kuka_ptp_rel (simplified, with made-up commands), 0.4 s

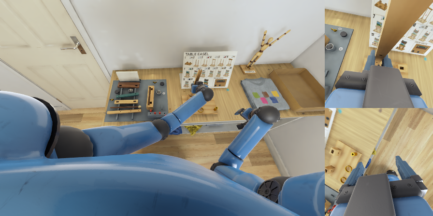R joints 26 6 121 0 -103 11, 474 -406 945, 35 -17 -92, -59 -81 -8, 94. L joints -40 34 63 -43 -67 60, 677 -95 936, 77 19 -61, 24 -97 0, 23. Torso joints 685. Base. Camera 94 14 1593, 47 10 -88, 21 -98 0

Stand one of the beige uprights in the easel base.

R: PTP_REL {A1 0.00, A2 -0.03, A3 0.07, A4 0.00, A5 -0.03, A6 0.00}
L: PTP_REL {A1 0.04, A2 -0.16, A3 -1.40, A4 -0.46, A5 1.17, A6 1.16}
L: GRIP(0.3)
